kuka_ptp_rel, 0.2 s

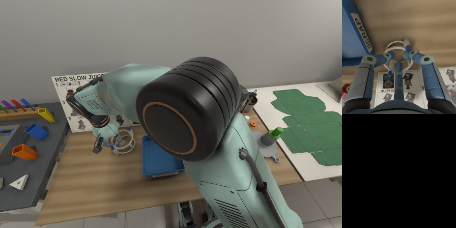R joints -48 30 85 -10 59 -1, 360 402 114, -1 -1 -100, 60 80 -1, 20, tips 0 -18 146, 15 9 146, -16 9 146. Torso joints 160. Base. Head -8 51. Camera 56 200 644, 62 -9 -78, -14 -99 0

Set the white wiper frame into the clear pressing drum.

PTP_REL {A1 2.51, A2 -0.98, A3 1.85, A4 -0.08, A5 0.05, A6 -2.32}
GRIP(20.2)
